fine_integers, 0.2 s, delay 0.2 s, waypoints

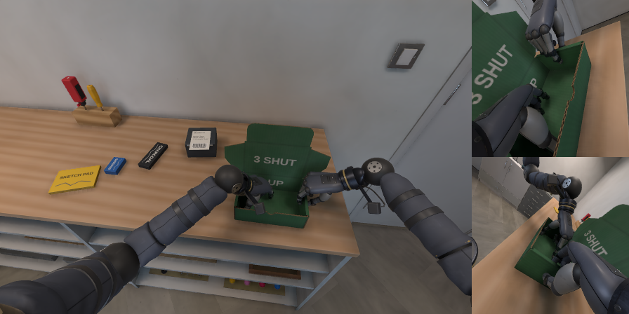R 533 -128 47, 2 25 -97, -3 97 25, 0, tips 16 36 122, 16 56 123, 7 46 60, -10 43 56, -22 41 51. L 524 11 14, 1 -1 -100, -73 68 -1, 67, tips 17 10 122, 16 -100 126, 7 -43 74, -10 -40 66, -21 -39 60. Base. Camera 123 15 622, 70 13 -70, 18 -98 0
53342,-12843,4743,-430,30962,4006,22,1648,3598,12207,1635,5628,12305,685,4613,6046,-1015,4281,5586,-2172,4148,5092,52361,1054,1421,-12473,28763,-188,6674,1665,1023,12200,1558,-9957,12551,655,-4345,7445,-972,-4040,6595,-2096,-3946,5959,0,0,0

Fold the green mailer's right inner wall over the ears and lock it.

53404,-12920,2536,-392,31123,4060,31,1659,4221,12098,1694,5103,12128,678,4506,6235,-1028,4305,5557,-2128,4149,5089,52380,1130,147,-12405,28920,-16,5206,1638,815,12239,1810,-9360,12672,656,-4347,7456,-984,-4021,6481,-2155,-3948,5878,-28,0,-7
